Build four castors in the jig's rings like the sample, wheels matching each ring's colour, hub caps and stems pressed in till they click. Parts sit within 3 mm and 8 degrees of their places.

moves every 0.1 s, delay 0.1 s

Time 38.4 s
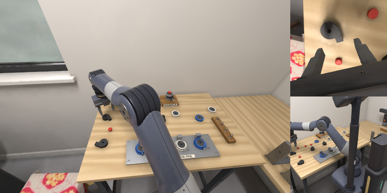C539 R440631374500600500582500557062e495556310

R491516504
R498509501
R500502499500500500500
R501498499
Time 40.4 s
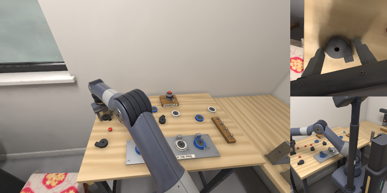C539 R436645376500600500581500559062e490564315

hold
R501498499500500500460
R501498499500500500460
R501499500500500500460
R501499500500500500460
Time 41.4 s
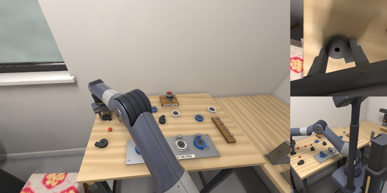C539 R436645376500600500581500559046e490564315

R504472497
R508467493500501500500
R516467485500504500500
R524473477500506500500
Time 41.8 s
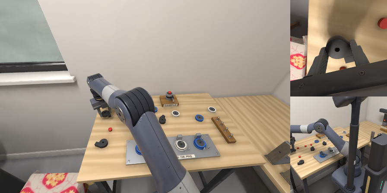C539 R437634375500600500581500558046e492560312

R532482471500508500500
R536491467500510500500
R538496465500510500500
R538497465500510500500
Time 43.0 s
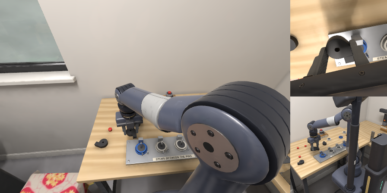C539 R484625334499600500598501520046e529531272

R523501479499505499500
R515502486499503499500
R508502494500501500500
hold
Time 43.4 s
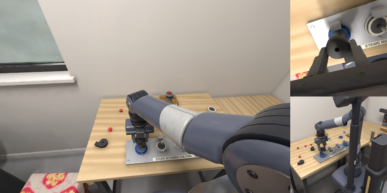C539 R494625325500600500599500512046e536531262

hold
R500499500
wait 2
R500500500
hold
R500500501
hold
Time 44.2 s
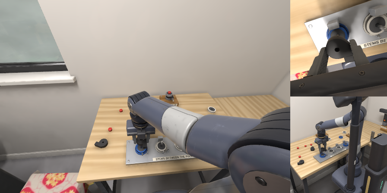C539 R494626324500600500599500512046e536531261

hold
hold
R501504499
R501508499500499500500
R501509499
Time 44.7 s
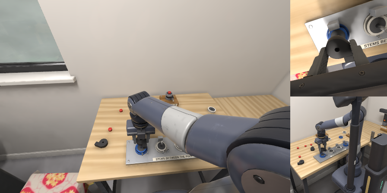C539 R494626324500600500599500512046e536531261

R501507500
R500504500
hold
hold
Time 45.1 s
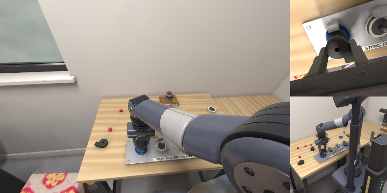C539 R494630324500600500599500513046e535531263

R501499500
R501501500
R501507500
R501514500
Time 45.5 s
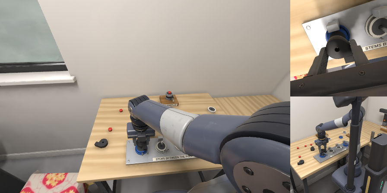C539 R494630324500600500599500513046e535531263

R501516500
R500515499
R500512499
R501509500500500500514
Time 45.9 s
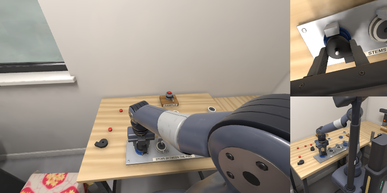C539 R494637324500600500599500513046e533531266

R501505500
hold
hold
hold
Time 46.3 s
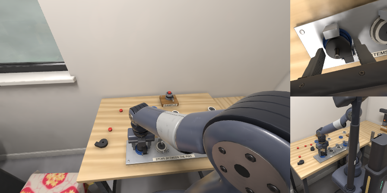C539 R495639324500600500599500513060e532531267

hold
R501491500
R500482500
R497475500500500500503
R492472502500503500500
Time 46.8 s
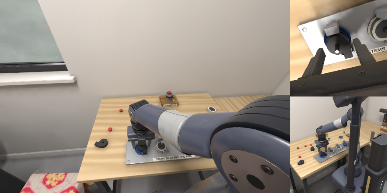C539 R494634324500600500599500513060e534531265

R485477503500514500500
R479485504500526500500
R476492504500531500500
R475497504500531500500
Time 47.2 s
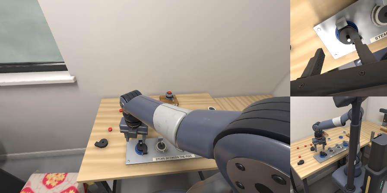C539 R487625325500600500599500486063e534531264

R474499504500532500500
R474501505500532501500
R474502505500532501500
R475502504500531501500
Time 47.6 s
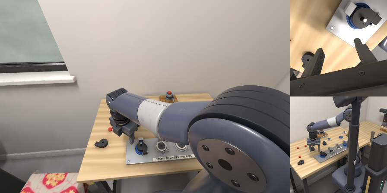C539 R475625327500600500581500442063e528531270

R474501504500532500500
R474501505500532500500
R474502505500532501500
R475502504500532501500
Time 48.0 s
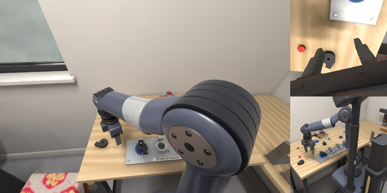C539 R464626329500600500545500411063e521533276

R475502504500532500500
R475502505500532500500
R475503504501531500500
R475504504501530501500
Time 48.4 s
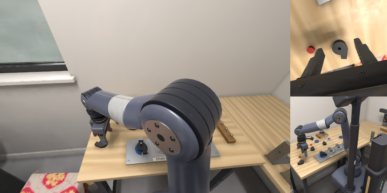C539 R452627331500600500499500400063e513536281

R480507503500523501500
R486508503500514500500
R493505501500507500500
R498501500
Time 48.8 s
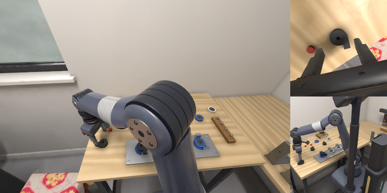C539 R444630332501600500470500405063e506539285

hold
hold
R501506500
R501512500500499501500
R501514500
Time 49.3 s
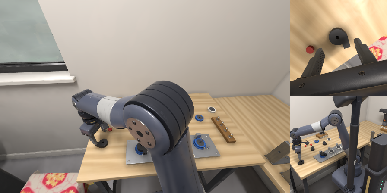C539 R444631332500600500469500405063e505539285

R502513500
R502508500
hold
R501499499
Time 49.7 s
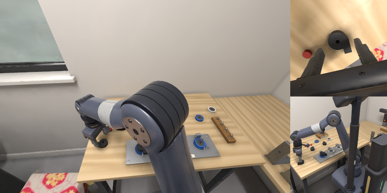C539 R444636332499600500469500405063e504540286

hold
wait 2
R501504500
R501509500
R501515500
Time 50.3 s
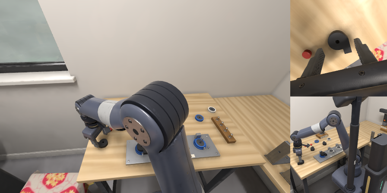C539 R444637332499600500469500405063e504540287

R501518499500499500500
R501515499
R501510500500500500460
R501505500500500500460
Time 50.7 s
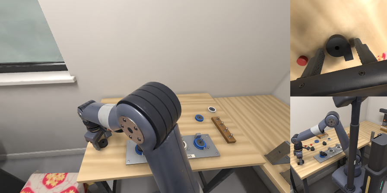C539 R444644332500600500470500405063e501542288

R501501500500500500460
R501499499501500500460
R501499499501500500490
R501499500500500500490
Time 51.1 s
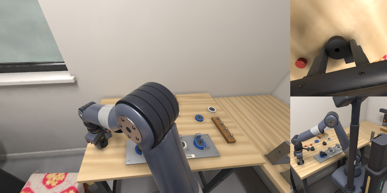C539 R444645332500600500470500405046e501542289

R501498500500500500490
R501490500
R501480499
R504471499
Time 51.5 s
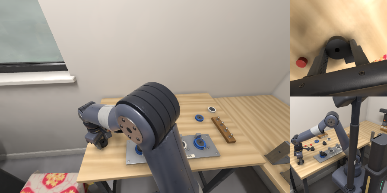C539 R444644332500600500470500405046e501542288

R508465499500499500500
R517465499500490500500
R526469498499480500500
R535478497499473500500
